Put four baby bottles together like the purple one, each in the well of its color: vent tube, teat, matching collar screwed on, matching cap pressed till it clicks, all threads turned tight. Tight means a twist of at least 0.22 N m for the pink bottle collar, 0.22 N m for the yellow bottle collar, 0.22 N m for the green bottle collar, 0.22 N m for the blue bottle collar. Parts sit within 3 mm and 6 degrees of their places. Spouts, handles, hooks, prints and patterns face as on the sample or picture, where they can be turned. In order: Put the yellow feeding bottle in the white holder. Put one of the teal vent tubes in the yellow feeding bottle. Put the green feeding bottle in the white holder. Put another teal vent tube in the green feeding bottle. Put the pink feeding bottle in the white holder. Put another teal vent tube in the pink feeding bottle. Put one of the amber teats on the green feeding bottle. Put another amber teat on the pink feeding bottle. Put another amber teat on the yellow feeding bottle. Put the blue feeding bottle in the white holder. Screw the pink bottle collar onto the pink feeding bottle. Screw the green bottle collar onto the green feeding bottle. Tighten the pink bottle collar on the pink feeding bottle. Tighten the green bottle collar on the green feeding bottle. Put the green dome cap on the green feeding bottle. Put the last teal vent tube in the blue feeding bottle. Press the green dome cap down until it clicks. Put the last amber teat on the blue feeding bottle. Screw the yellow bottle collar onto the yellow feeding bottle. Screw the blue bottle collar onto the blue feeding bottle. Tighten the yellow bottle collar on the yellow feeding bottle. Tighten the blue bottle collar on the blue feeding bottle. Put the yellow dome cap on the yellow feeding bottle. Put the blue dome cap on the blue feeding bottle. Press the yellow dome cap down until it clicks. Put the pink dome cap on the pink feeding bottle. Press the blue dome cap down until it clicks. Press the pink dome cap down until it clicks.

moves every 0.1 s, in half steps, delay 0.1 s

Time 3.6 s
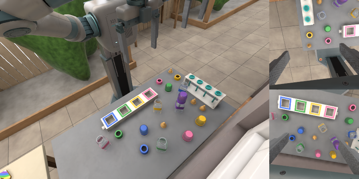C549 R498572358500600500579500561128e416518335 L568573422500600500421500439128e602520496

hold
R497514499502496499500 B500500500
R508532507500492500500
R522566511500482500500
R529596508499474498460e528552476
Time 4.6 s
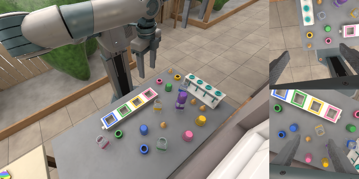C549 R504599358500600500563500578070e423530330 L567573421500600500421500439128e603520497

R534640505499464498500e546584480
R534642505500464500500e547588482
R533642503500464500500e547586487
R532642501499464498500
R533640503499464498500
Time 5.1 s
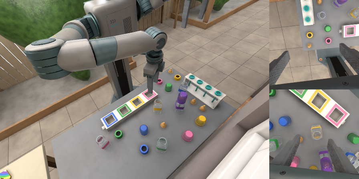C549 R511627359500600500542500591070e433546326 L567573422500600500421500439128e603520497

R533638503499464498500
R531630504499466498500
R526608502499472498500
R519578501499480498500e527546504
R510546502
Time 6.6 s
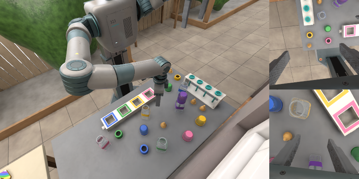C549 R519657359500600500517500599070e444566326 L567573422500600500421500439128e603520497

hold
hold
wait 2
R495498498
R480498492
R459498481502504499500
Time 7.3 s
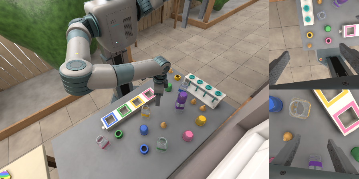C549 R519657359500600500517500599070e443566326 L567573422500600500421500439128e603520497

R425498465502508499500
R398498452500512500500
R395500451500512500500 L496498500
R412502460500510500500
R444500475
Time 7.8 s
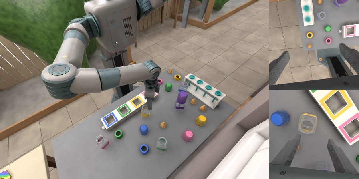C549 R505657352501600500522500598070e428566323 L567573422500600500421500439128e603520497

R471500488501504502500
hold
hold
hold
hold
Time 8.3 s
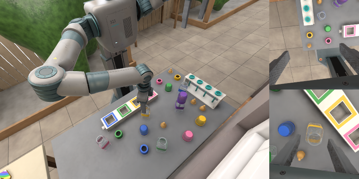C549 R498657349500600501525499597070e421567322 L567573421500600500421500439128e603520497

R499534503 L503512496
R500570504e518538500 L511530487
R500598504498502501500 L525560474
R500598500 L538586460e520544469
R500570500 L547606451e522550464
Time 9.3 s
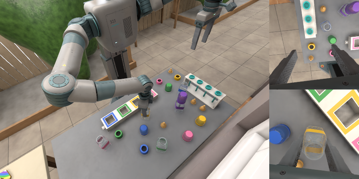C549 R499674349500600500526500597051e424576323 L580602408500600501421500439088e608533489

R496488505500502500495 L554626443e511566452
R492470511500506500500 L554624443e508566451
R487442523500516500500 L555624445e505570445
R478420536500530500500 L555624445e503572444
R467420558500546500500 L555624445e499572442
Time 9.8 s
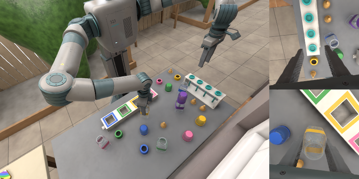C549 R498669351500600500530500595051e423574322 L591627397500600501421501439054e610546480

R454436576501562502500 L555622445e495574439
R444462592501576502500 L552620444e492572441
R441486598501582502500 L551616446e488574438
R448498586502572499500 L542596455e488558450
R460502566502556499500 L531570468
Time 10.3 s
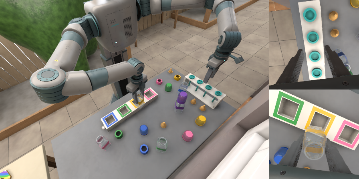C549 R489660366500600499569500573051e420569322 L602651386500600501421501439054e610559469

R474502541502534499500 L519538481
hold
L503506496
hold
R499498503
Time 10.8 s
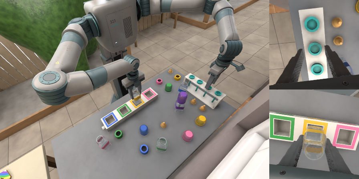C549 R484661373501600500581500558051e420571322 L605658383500600501421501439054e608565464

hold
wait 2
L497494504
R499498503 L496494505
hold
hold
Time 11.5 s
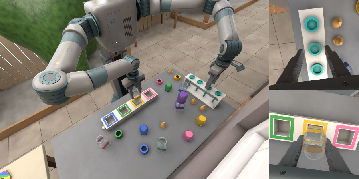C549 R485660373500600500581500558051e420571322 L605658383501600501421501439054e608565464

hold
R500512500 L497516499
R500526500 L498532496
R500544500 L496534497
R501554502 L499520498498500501479
R499554503 L498508501
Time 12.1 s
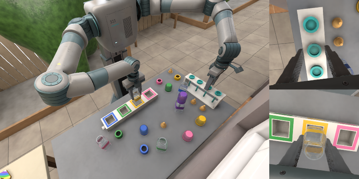C549 R485664373500600500581500558051e420574322 L605662382500600501421501439054e608567463

R499548503
R499534503
R498520501500500500515 L499498503
L499484503500500500496
R500498500 L499462503
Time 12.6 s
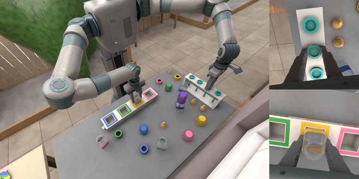C549 R485673373500600500581500558060e421580323 L605663382500600500421500439036e608568463

R500482500 L498424501
R502462495500502500500 L496390502e498444505
R509438478500508500500 L492368502e497432506
R516424458500514500500 L485360501e493426504
R530432428500524500500 L459378499
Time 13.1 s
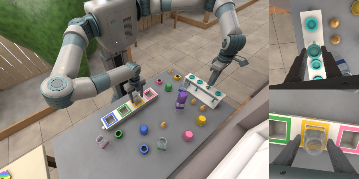C549 R486669372500600500582500557066e420578322 L605649382500600499421500439035e609560466

R543448401500534500504 L431404498
R552468378500540500500e493476499 L397440493
R555480368500544500500e500482500 L372466492
R558484364500546500500 L356486492
R560486363497546499500 L350494493
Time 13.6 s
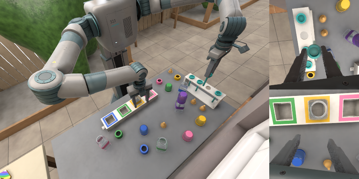C549 R494659353500600501593500538070e418570322 L591631381501600500421500439035e607549464

R560486363497546499500 L345498493e467484436
R560488363497546499500 L345498493e461484430
R559490361497546499500 L345498493e456486424
R559492361497546499500 L347500492e450486420
R558496364497546499500 L347500492
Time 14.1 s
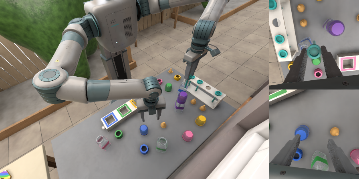C549 R506657326500600501600500507070e423569322 L561631379501600500421501439035e600546453

R555500372497544499500 L347500492
R545502396497536499500 L348498493
R534502422497526499500 L348498493
R520502456497516499500 L345500493e421492413
L345500493e411492411
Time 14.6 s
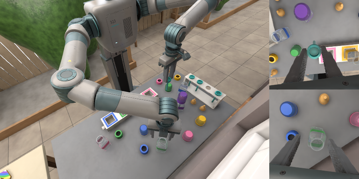C549 R516657302500600501598500480070e435572324 L532631376501600500421501439035e588543436

L345500493
R500498500 L348498493
L352500493
L359500494
L383502496
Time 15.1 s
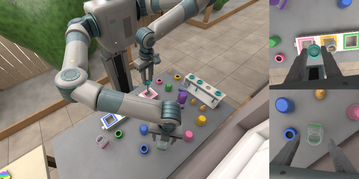C549 R517657299500600500597500477070e437572325 L501631374501600500421501439035e569541419

L413502498e434504460
L448500500e461502477
L474498502e481500490
hold
hold
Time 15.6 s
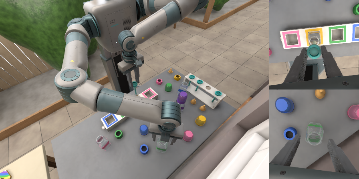C549 R517657299500600500597500477070e438572325 L485632373501600500421500439035e557541411

hold
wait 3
L502498504
hold
hold
R502534504 L505520504
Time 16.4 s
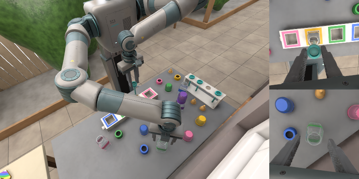C549 R517657299500600500597500477070e437572325 L484632373500600500421500439035e557541411

R502570504 L505542504
R500596504 L505574504
R499596503 L504594503
R499568503 L502606504
R499538503500500500477 L502604504e493568483
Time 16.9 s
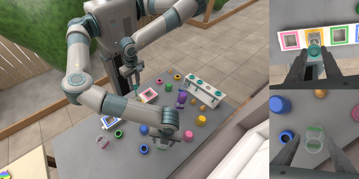C549 R518669299500600500597500477070e439579326 L485641373500600500421500439035e557547409

L500586504e496556488
L500562504e495542491
L499538503e497528495
R498500505 L501520502500500500515
R494488510500502500500
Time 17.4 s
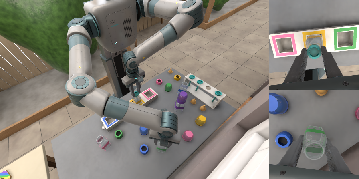C549 R518674299500600500597500477051e440582326 L485657373500600500421500439035e556557407

R487472518500504500500 L501498502
R472442533500510500500e462458488 L505484504
R455418548500516500500 L515468508
R438408566500522500500 L543460514
R425412582501528502500 L575460519
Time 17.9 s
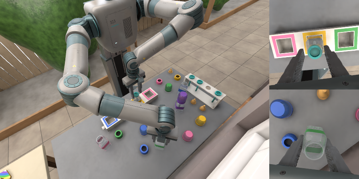C549 R514668303500600500596500473051e434577324 L486657373500600500421500439050e556556407

R416434593501532502500 L611474523
R409456602501534502500 L635486529500500500503e605488572
R402476607503536501500 L647498532e610494582
R398488612503538501500 L651504534e606498587
R394496613503540501500 L653506533e603500593
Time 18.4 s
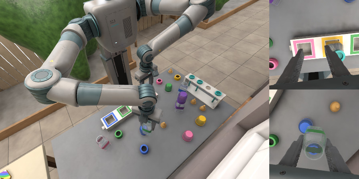C549 R498656320500600499588499453051e415568322 L506652377500600500421500439053e573552419

R394500613503540501500 L654506535
R396508613501540502500 L655506534
R398514612501538502500e424514510 L655506534
R400520611501538502500e431516511 L655506534
R403522604503536501500e435518514 L653506533
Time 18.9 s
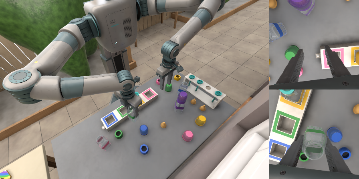C549 R478656341501600499573499432051e397569323 L536653384500600500421500439053e593553438

R421518586503530501500 L653504533
R441514564503522501500 L653506533
R465508541 L655508534e545510591
R482504523 L655512534
L653514533
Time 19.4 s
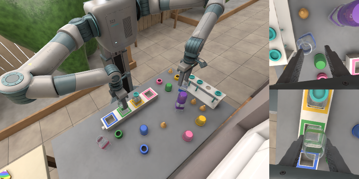C549 R463660356500600500559500419051e387572325 L566655390500600500421500439053e605555459

L643514532
L618514527
L588512522
L552508513
hold
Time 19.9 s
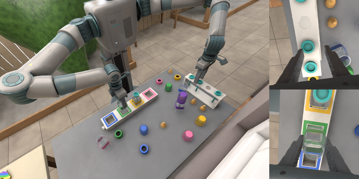C549 R462660357500600501558500419051e386572325 L592658395499600500421500439053e611558473

hold
hold
hold
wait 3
L498498501e497496490
hold
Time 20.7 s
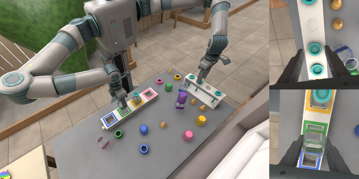C549 R462660357500600501558500419051e386572325 L596658396500600500421500439053e611559474

hold
hold
hold
R498510501 L498516501
R498524501498502501500 L498530501
R498542501 L498532501
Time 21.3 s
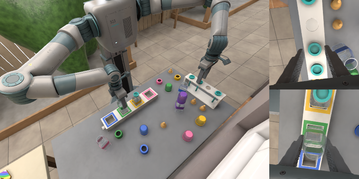C549 R462661357500600501558500419051e386572325 L596659396500600500421500439053e611558473

R498554501 L498520501500500500479
R499554503
R499548503e508524498
R499532503e508512498
R499518503499500498515 L499498503
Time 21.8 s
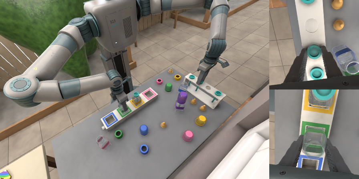C549 R462670357500600500558500418051e388578325 L596663396500600500421500439036e611561472

R501506502 L499484503
R501500502 L499464503
R497484499500500500500 L498428501
R496464497500502500500 L496396502e497448511
R493432490500508500500 L496372502e494432514
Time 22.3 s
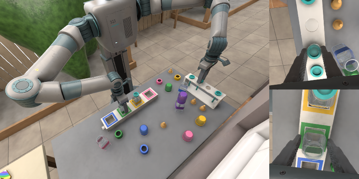C549 R462672357500600500558500418066e388578325 L596659396500600500421500439036e611559473

R488408481500516500500 L491362500e491430514
R477404460500530500500 L473378496e488436502
R465416437500548500504 L449402488
R454444411500566500500 L414434477
R444470392500580500500 L384462468
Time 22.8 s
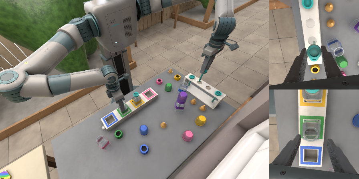C549 R459657352500600500546500411070e380570327 L592635395500600500421500439036e609546476

R437490379500588500500 L366480464e466476421
R433502375500592500500 L359490463e461480412
R432508373500594500500 L356492462e455478409
R433508375498594501500 L356494462e450482404
R435510378498590501500 L354494463e445484402
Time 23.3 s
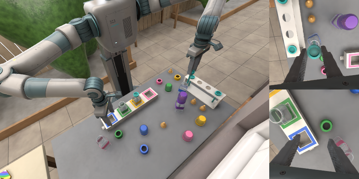C549 R448654328500600501489501401070e365569334 L568630387501600500421501439036e603540462

R439510383498586501500 L356494462e438484402
R450508404498570501500 L357494464
R463506429498554501500 L357494464
R479502459 L357494464
R490498480498516501500 L355492465e414492405
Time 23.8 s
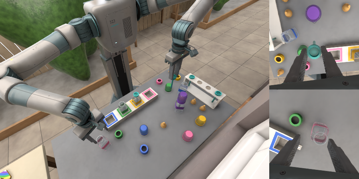C549 R437657307500600501439501421070e359570337 L540629379501600500421501439036e591536442

L355492465e406492407
L356492462e401494409
L356494462e397498414
L356494462e392500419
L357496464e390506422
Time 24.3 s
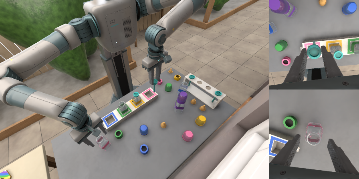C549 R435657304500600500433500425070e359570337 L511628371501600501421501439036e572534424

L357496464e385508427
L357502464e384514432
R500498504 L357508464e379520437
L362514464e377526442
L370518466e383532448
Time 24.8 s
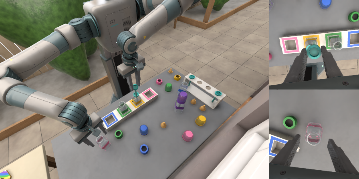C549 R435657304500600500434500425070e359570336 L483628363501600501421501439036e550535409

L391516473e403530460
L418512482e427524473
L452506491e456514485
hold
hold
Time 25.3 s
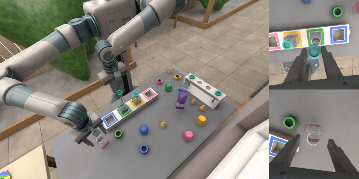C549 R435657304500600500434500425070e359570336 L463631357501600501421501439036e531540402

hold
L499498503
hold
hold
hold
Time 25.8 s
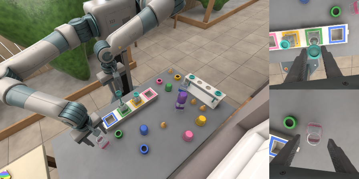C549 R435657304500600500434500425070e359570336 L462632357500600500421500439036e531540402

hold
R502496504 L503498505
hold
hold
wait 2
R502534504 L502518504
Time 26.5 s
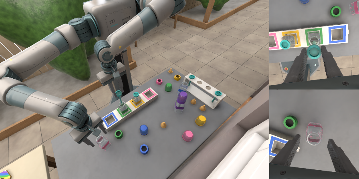C549 R436657304500600500434500425070e359570336 L462632357500600500421500439036e531540402

R502570504 L502542504
R500598504 L502572504
R499598503e521528489 L502594504
R499570503 L501604502
R499538503497500499477 L502604504e501590484
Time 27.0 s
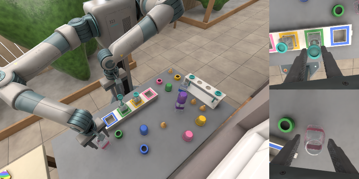C549 R436671304500600501434500425070e362574335 L463643357500600501421501439036e531545400

L500586504498498501500e502580487
R500502504 L500564504e502568490
L500536504e500538496
R500498504 L501518502500500500514e496520497
R506488508500500500496 L501506502e497508499
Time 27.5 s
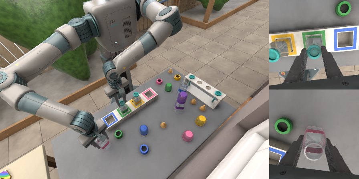C549 R436674304500600500434500425051e363575335 L463657357500600500421500438036e531558398

R515474517 L501498502e497504499
R537450533500502500500 L507486505
R559432548500504500500 L516474510
R580424567500506500500 L542460521
R591426579501506502500e555476471 L571458533
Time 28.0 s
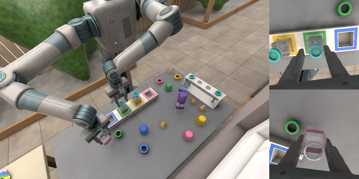C549 R442667309500600499433500426051e364574334 L464656358500600500421500439050e532558398

R597430587501508502500e567476469 L601468547
R600434592503508501500e574472468 L623480554
R599434595502508499500 L634492559
R596436599502508499500 L638498561500500500504e621484559
R595436600500508500500 L641500562e621482568
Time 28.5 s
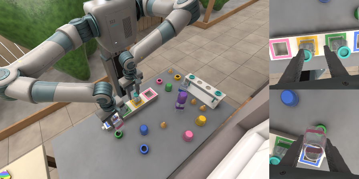C549 R461654326500600500429500430051e376569328 L485651366500600500421500439050e550552405

R592436603500508500500 L641502562
R591436606500508500500 L641504562
R589436607500508500500 L641506562
R587442610500508500500e619464486 L641506562e605498590
R585448611500508500500e624464492 L641506562e602496596
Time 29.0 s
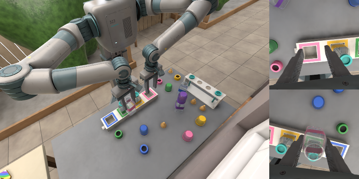C549 R479642346500600499425500434051e396563324 L512652378500600499421499439054e574549420

R583464617502508499500e631470497 L641506562e596498601
R582478619502508499500 L641506562e591502606
R579500621502508499500 L639506563e587504610
R574520617500508500500 L641508562e579506612
R565550608500508500500 L641508562e574510617
